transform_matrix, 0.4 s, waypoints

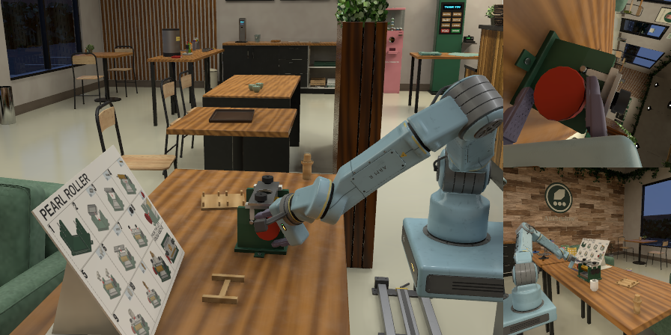R 542 243 99, 74 -52 -43, 51 0 86, 64. Base. Camera 399 1388 547, 14 -95 -27, -99 -14 0
matrix: 0.449 0.505 0.737 0.542 0.853 0.003 -0.522 0.243 -0.266 0.863 -0.430 0.099; gripper: 0.064
base: 0.000 0.000 0.000

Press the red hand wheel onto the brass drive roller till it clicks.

matrix: 0.448 0.517 0.729 0.511 0.866 -0.050 -0.497 0.251 -0.221 0.854 -0.470 0.133; gripper: 0.072
